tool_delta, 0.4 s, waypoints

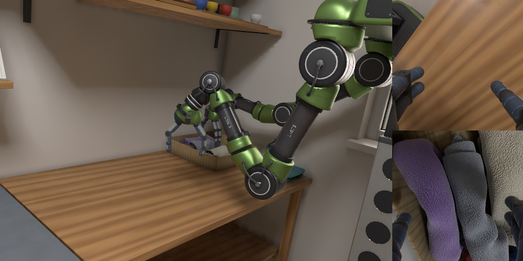R 126 442 1780, 0 99 10, 59 8 -80, 126, tips 0 -74 145, 12 72 147, -12 73 146. L 10 340 1130, 5 100 -5, -100 5 8, 92, tips 0 55 146, 12 -54 147, -12 -54 147. Base. Camera 533, 3 23 97, 99 -13 0

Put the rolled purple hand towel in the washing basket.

R525529376490494507500t500500500m500500500 L500500500500500500501t500501500i500500500m500500500 B500500500
